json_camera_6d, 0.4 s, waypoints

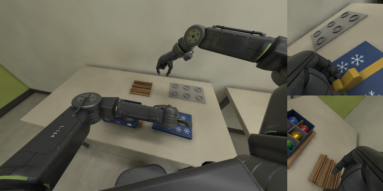R 102 -118 501, 3 67 74, -93 -26 27, 18, tips 13 18 105, 13 61 105, 5 36 62, -8 34 56, -18 33 50. L 167 133 539, 20 69 70, -29 72 -63, 18, tips 13 -21 105, 20 -53 105, 5 -52 105, -8 -34 56, -18 -33 50. Base. Camera 527, 0 -66 -75
{"right": {"position": [0.102, -0.118, 0.501], "rotation": [-0.369, 0.695, -0.617, -0.929, -0.256, 0.268], "gripper": 0.018, "thumb": [0.013, 0.018, 0.105], "index": [0.013, 0.061, 0.105], "middle": [0.005, 0.036, 0.062], "ring": [-0.008, 0.034, 0.056], "little": [-0.018, 0.033, 0.050]}, "left": {"position": [0.167, 0.133, 0.539], "rotation": [0.936, 0.074, -0.344, -0.289, 0.720, -0.631], "gripper": 0.018, "thumb": [0.013, -0.021, 0.105], "index": [0.020, -0.053, 0.105], "middle": [0.005, -0.052, 0.105], "ring": [-0.008, -0.034, 0.056], "little": [-0.018, -0.033, 0.050]}, "base": [0.000, 0.000, 0.000]}

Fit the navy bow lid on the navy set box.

{"right": {"position": [0.102, -0.118, 0.502], "rotation": [-0.369, 0.695, -0.617, -0.929, -0.256, 0.268], "gripper": 0.018, "thumb": [0.013, 0.017, 0.104], "index": [0.013, 0.060, 0.105], "middle": [0.005, 0.037, 0.062], "ring": [-0.008, 0.033, 0.055], "little": [-0.017, 0.032, 0.050]}, "left": {"position": [0.166, 0.109, 0.511], "rotation": [0.936, 0.074, -0.344, -0.289, 0.719, -0.632], "gripper": 0.001, "thumb": [0.013, -0.033, 0.103], "index": [0.020, -0.048, 0.104], "middle": [0.005, -0.051, 0.104], "ring": [-0.008, -0.034, 0.053], "little": [-0.018, -0.033, 0.049]}, "base": [0.000, 0.000, 0.000]}
